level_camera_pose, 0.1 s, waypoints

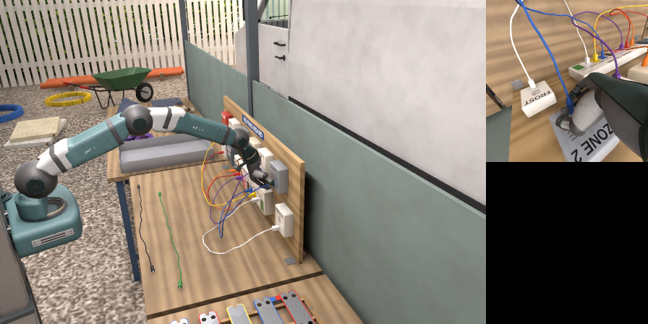R 82 691 1321, 74 60 -30, -23 65 72, 5, tips 18 33 106, 18 62 107, 7 44 69. Base. Camera 964, -2 40 92, 100 4 0
R521673580574560470477565572005t500500500i500500500m500500500 B500500500

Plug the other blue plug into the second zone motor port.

R521673580574560470477565572017t499492501i499508500m499500505
